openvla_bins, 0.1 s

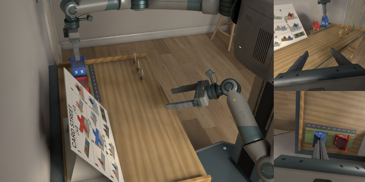R -296 -166 1470, 0 79 62, 23 60 -76, 1. L 155 34 1316, -87 17 47, 29 -59 75, 100. Base. Camera 908, 0 -79 -62

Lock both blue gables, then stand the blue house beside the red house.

128 130 129 128 128 128 0 128 128 128 128 128 128 198 128 128 128
